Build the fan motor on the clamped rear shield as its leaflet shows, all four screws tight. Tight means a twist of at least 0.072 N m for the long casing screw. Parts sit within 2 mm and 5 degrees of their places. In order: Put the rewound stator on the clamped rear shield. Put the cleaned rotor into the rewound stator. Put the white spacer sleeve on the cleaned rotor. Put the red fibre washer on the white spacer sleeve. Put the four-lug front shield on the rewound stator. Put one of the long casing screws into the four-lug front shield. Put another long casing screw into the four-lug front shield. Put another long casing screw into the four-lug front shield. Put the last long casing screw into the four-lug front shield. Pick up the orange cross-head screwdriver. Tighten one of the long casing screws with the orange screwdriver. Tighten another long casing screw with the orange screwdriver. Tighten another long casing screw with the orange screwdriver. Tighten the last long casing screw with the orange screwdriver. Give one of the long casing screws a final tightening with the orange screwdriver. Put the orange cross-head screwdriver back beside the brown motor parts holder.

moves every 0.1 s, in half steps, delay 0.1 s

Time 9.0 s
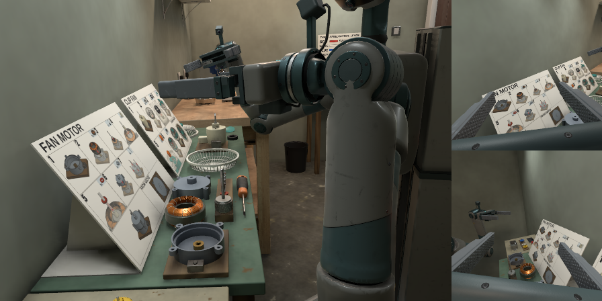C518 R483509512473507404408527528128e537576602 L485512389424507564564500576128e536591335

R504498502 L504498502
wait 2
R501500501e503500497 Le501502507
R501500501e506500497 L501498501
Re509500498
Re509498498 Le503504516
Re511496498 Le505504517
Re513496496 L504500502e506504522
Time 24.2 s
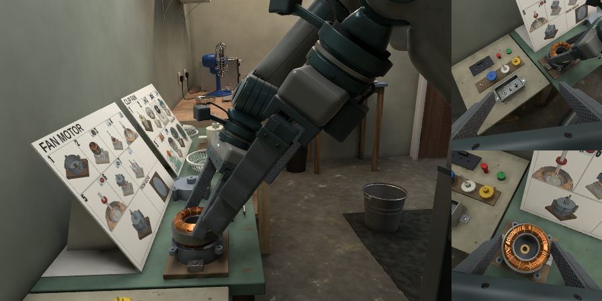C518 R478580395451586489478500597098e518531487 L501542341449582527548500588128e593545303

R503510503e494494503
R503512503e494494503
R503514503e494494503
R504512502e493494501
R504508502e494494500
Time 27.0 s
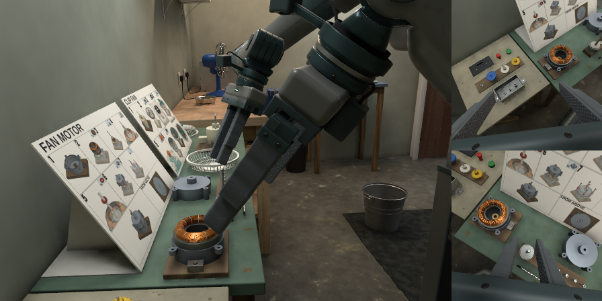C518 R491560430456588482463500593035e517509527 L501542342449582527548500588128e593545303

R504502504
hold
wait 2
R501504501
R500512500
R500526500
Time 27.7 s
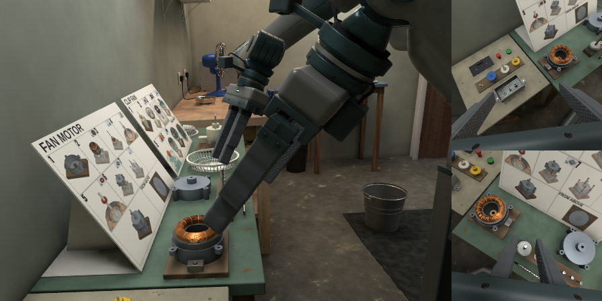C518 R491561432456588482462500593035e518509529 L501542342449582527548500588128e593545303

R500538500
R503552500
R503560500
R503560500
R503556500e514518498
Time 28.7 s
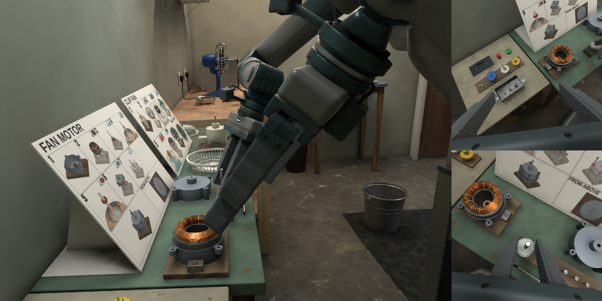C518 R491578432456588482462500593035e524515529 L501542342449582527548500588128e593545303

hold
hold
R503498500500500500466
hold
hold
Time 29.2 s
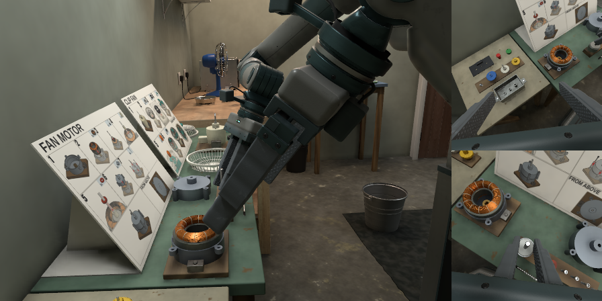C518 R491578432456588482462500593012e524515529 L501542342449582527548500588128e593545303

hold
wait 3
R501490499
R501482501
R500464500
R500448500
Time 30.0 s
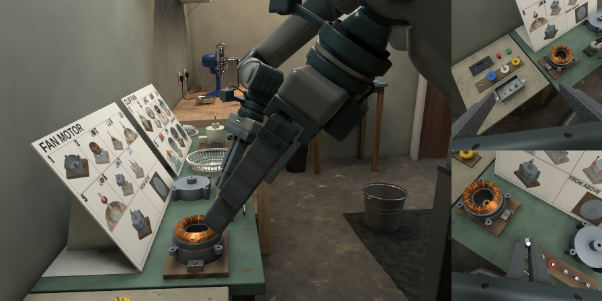C518 R491578432457588482462500593007e524515529 L501542342449582527548500588128e593545303

R498434489
R496428474
R488430451e453486448
R481436431e446490425
R470450408e441496402
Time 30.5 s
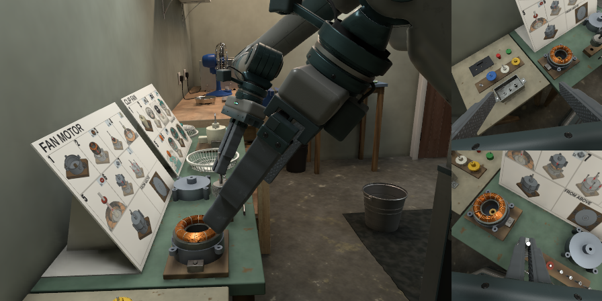C518 R490566429457588482462500593007e519512526 L501542342449582527548500588128e593545303

R467462392e445504385
R463476382e451506377
R465484381e459506380
R468496394e471506394
R475504412e482508414
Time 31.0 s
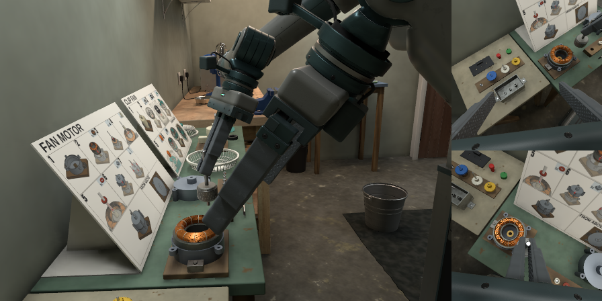C518 R483560408457589483462500593007e507512503 L501542341449582527548500588128e593545303

R483512440e490508441
R490516463
R495514483
R500510494499500501500
hold
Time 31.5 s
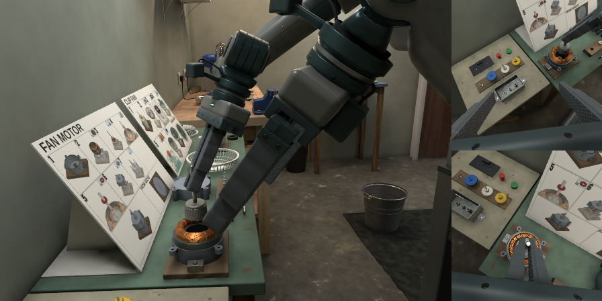C518 R478562395457588482462500593007e505514491 L501542341449582527548500588128e593545303

hold
hold
hold
R503502503
R503506503
R503514503
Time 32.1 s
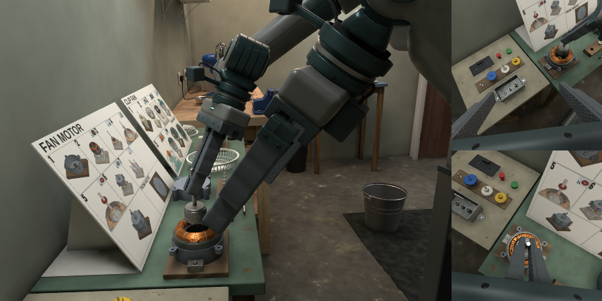C518 R478564395456588482462500593007e505515491 L501542341449582527548500588128e593545303

R501520501
R501526501
R503530503
R504528502
R503526503
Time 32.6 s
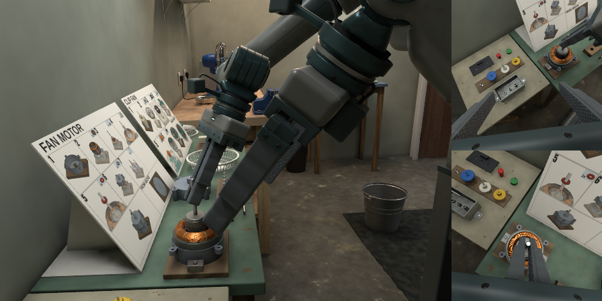C518 R478569395456588482462500593007e507517491 L501542341449582527548500588128e593545303

R501524501
R501524501
R503522500
R503518500
R503512500
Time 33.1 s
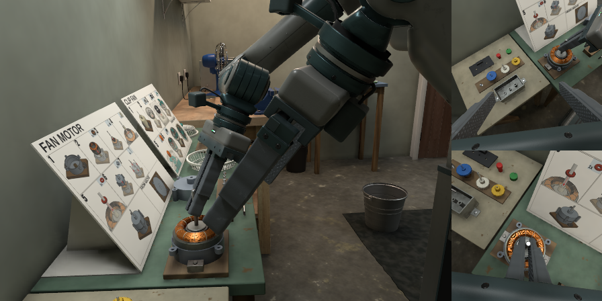C518 R478575395456588482462500593008e509519492 L501542341449582527548500588128e593545303

R501508501
hold
hold
hold
R501500501500500500525
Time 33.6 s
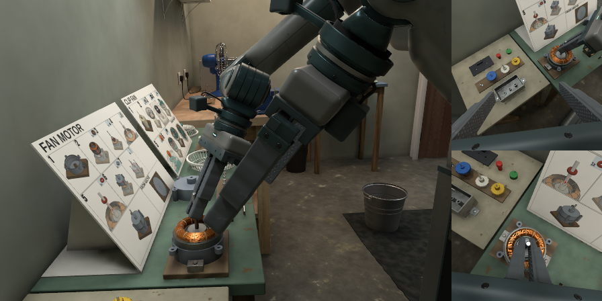C518 R478576395456588482462500593007e510520492 L501542341449582527548500588128e593545303

R503498503
R507492505
R517482509
R529472517
R540466526500496500500
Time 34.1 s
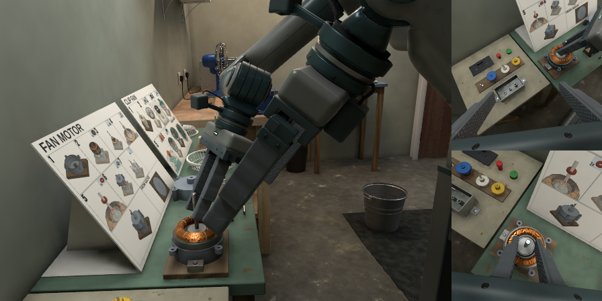C518 R479575395456588482462500593032e510520492 L501542341449582527548500588128e593545303

R545466543500490500500
R545474562500482500500e503476575
R537490588500472500500
R527506608500462500500
R520520623501454499500
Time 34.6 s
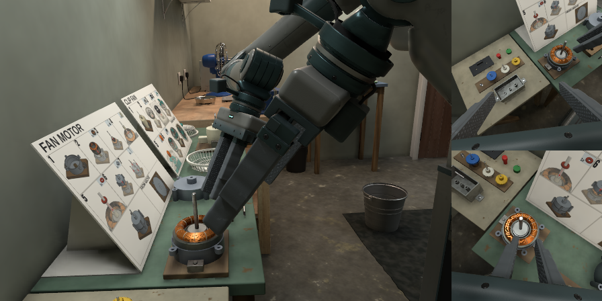C518 R487570406458588477452500588032e511517503 L501542341449582528548500588128e593545303

R518528630501450499492
R515532632500450500500e556422663
R515534627499450499500
R512534611499456499500
R511532590499464499500
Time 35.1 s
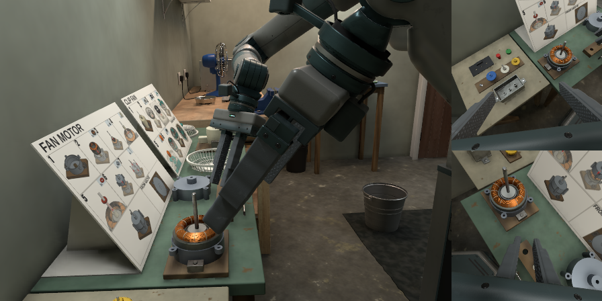C518 R491576432468588465425500567024e521504536 L501542342449582527548500588128e593545303

R507526561500476500500
R507522537500486500500
hold
R503506506
hold
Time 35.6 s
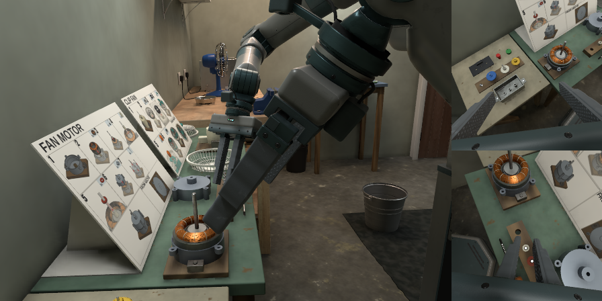C518 R492581442474588461417500555024e528497548 L501542342449582527548500588128e593545303

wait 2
R503504500
R501510499
R501522499
R500532500
R501540501
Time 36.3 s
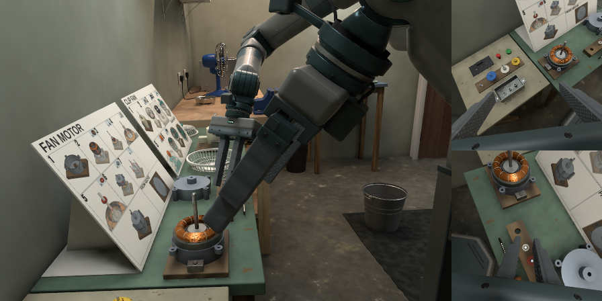C518 R492583442474588461417500555024e528498548 L501542342449582527548500588128e593545303

R503540500e498514489
R501534499e496512487
R501524499e495508488
Re499508493
R503506500
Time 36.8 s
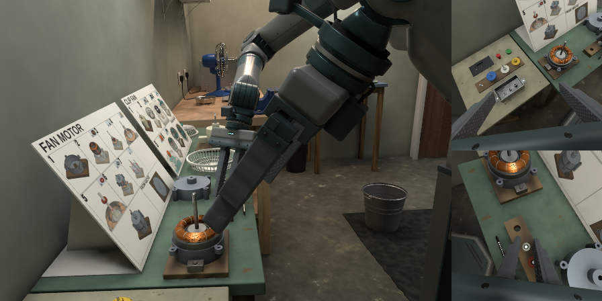C518 R492590442474588461417500555024e528500546 L501542342449582527548500588128e593545303

hold
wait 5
R501496499
hold
hold
R501498499501500499483
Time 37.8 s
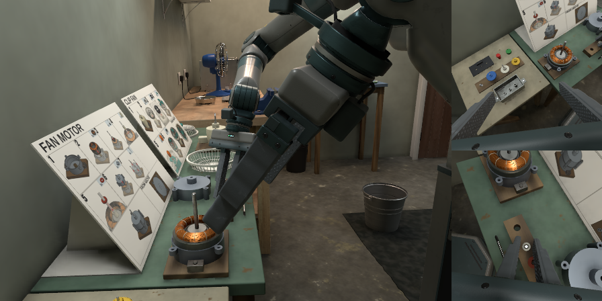C518 R492591442474588461417500555024e528501546 L501542342449582527548500588128e593545303

hold
hold
hold
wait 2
R503494500
R503488500
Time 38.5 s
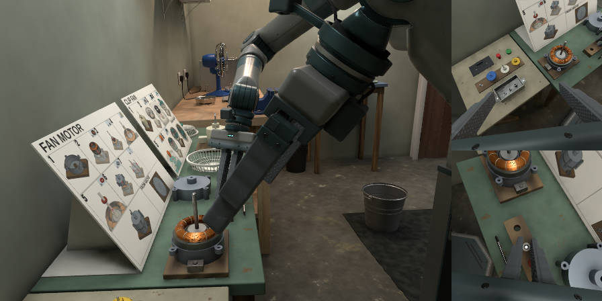C518 R492591442475589461417500555015e528501545 L501542342449582527548500588128e593545303

R503472500
R503456500
R500438497
R498424489
R493414471499502501500e472472490
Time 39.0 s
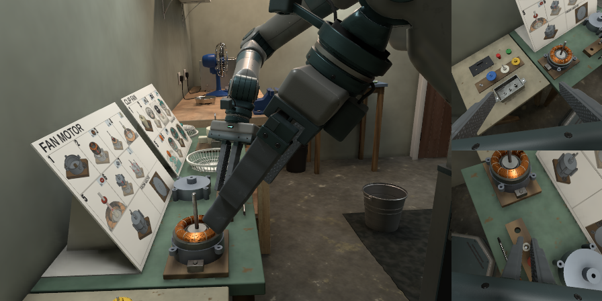C518 R492584442474589461417500556015e528499547 L501542342449582527548500588128e593545303

R491410451500504500500e459480473
R485408430500506500500e444488451
R480410413500508500500e433494429
R475416401500508500500e426500413
R474428391500508500500e423504397
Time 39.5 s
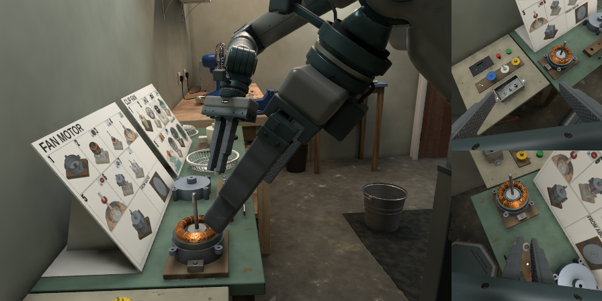C518 R488566430473588462419500558015e520495541 L501542342449582527548500588128e593545303

R473446384500508500500e425510385
R472464377501508501500e431518373
R472482377501508501500e441520373
R473496384e454522377
R478504401499506501500e467520398
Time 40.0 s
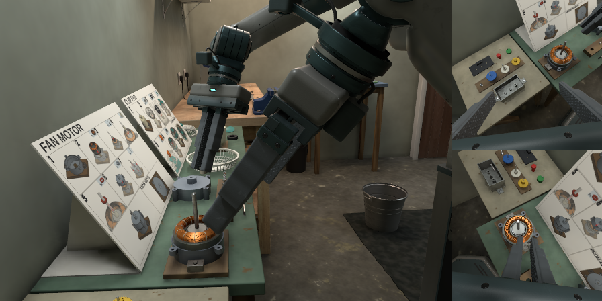C518 R482558407471589464422500563015e505497518 L501542341449582527548500588128e593545303

R484510426
R490512453
R495512477
R500510492
hold
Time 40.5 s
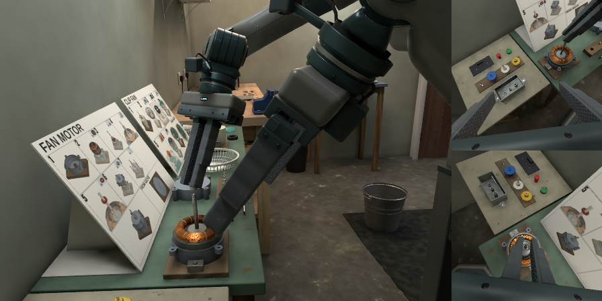C518 R479560394470588464424500564015e500500503 L501542341449582527548500588128e593545303

hold
R501498501
hold
hold
hold
hold
R503498503
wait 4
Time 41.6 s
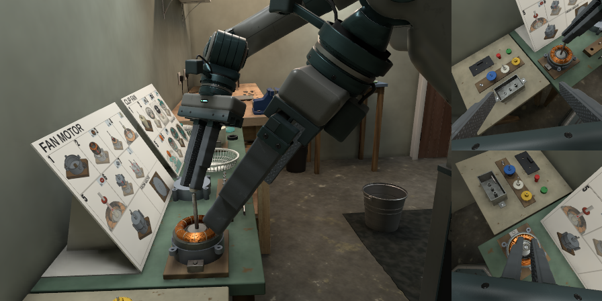C518 R479560394470588464423500564015e500501503 L501542341449582527548500588128e593545303

R501502501
R501506501
R501512501
R503518503
R503530503
R503540503
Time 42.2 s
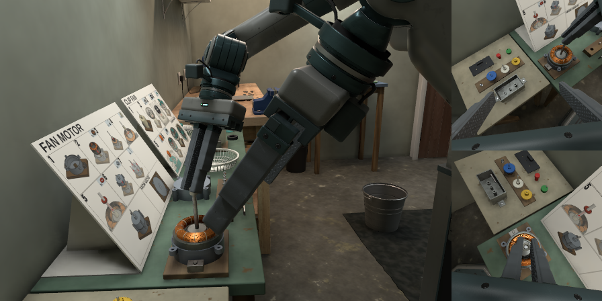C518 R479563394470588464423500564015e501502503 L501542341449582527548500588128e593545303

R501554501
R501562501
R503564500
R503560503e514524495
R504548502
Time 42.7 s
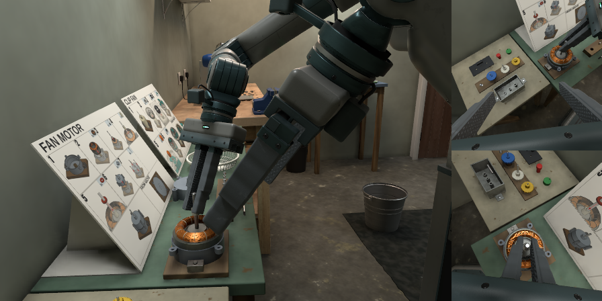C518 R479574394470588464423500564015e504508503 L501542341449582527548500588128e593545303

R503538503
R504526502
R501516501
hold
hold
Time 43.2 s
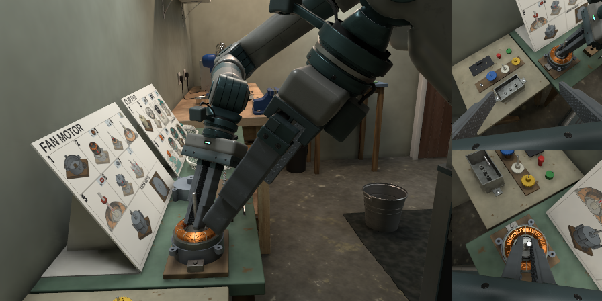C518 R479581394470588464423500564015e506511502 L501542341449582527548500588128e593545303

hold
R503500503500500500514
R503496503500500500509
R503490503
R504482502
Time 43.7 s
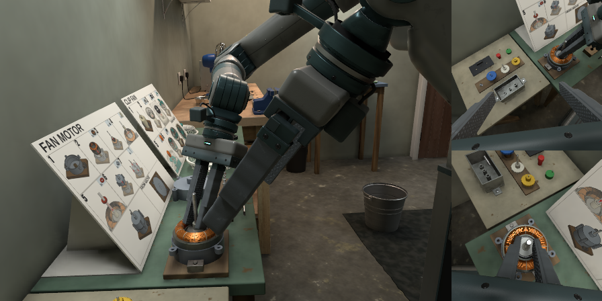C518 R479581394470588464423500564024e506511503 L501542341449582527548500588128e593545303

R508472509
R516464518
R525456537
R534454555
R539464578e515474576
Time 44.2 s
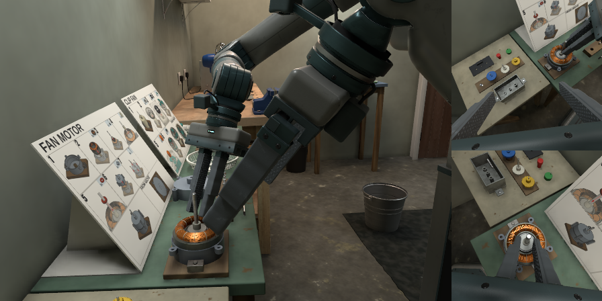C518 R481575397470588464423500564024e506509505 L501542341449582527548500588128e593545303

R538478598e525472593
R531496615500498500500
R526508627
R522518634501496499500
R522522637501496499504e566458621
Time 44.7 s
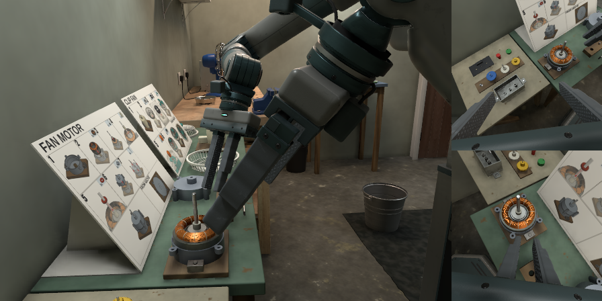C518 R488572418470588463423500564024e512504525 L501542341449582527548500588128e593545303

R520524635501496499500e568452614
R518526630e569452605
R516528613e564462585
R513528591500498500500e553470565
R510524561
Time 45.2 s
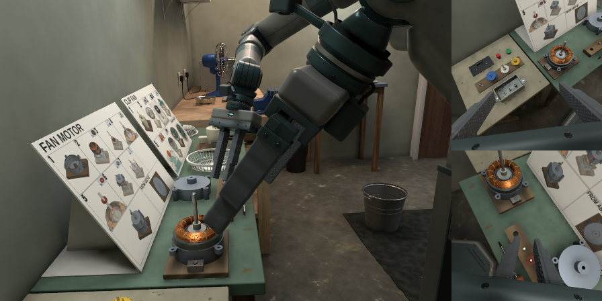C518 R491578444471588463422500562028e526495547 L501542342449582527548500588128e593545303

R507520537
hold
hold
R501500501
hold
hold
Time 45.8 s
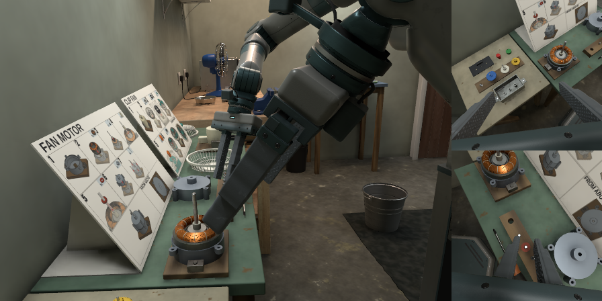C518 R492581451471588463421500562028e532493553 L501542342449582527548500588128e593545303

R501504499
R501510499
R500522497
R499532499
R499540499
R500540500
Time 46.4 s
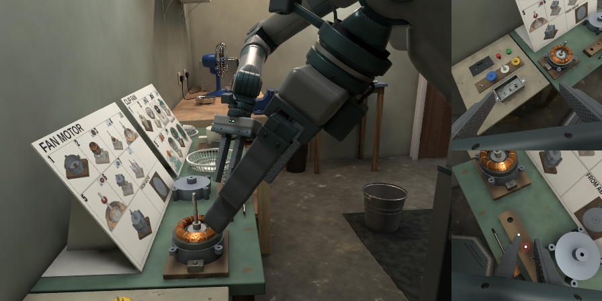C518 R492584451471588463421500562028e532495552 L501542342449582527548500588128e593545303

R501534499
R503524500
R501512499
hold
R503500500501500499500
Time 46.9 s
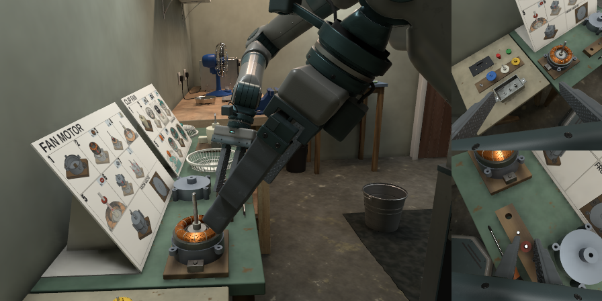C518 R492591451471588463421500562028e532498551 L501542342449582527548500588128e593545303

R503500500
hold
hold
R501498499500500500482
hold
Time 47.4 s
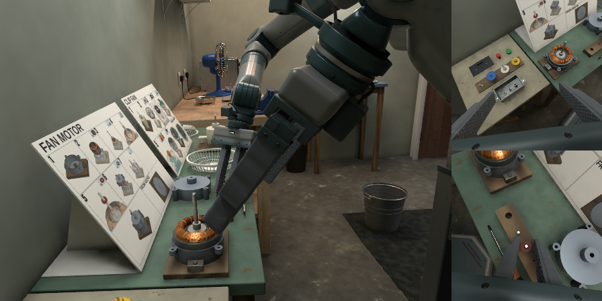C518 R492591451472589464421500562028e532498550 L501542342449582527548500588128e593545303

hold
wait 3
R503494500
R503486500
R501470501
R501452501e492472510
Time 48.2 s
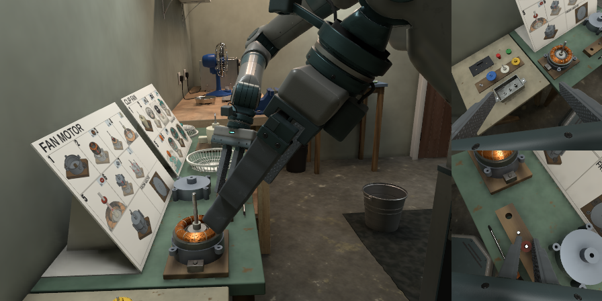C518 R492591450472589464421500562021e532498550 L501542342449582527548500588128e593545303

R500434494e488468508
R499420484e481466503
R495412464e471474489
R490410444500500500500e455482471
R486412419500502500500e439496447
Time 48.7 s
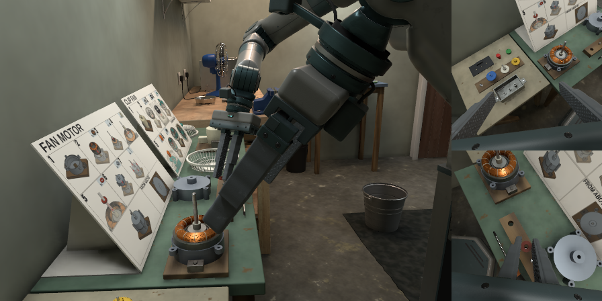C518 R491578449472589464421500562021e530493552 L501542342449582527548500588128e593545303

R481416396e423504424
R478424380500502500500e414512402
R474436370e412516385
R473454366500504500500e415520374
R473470360e422522363
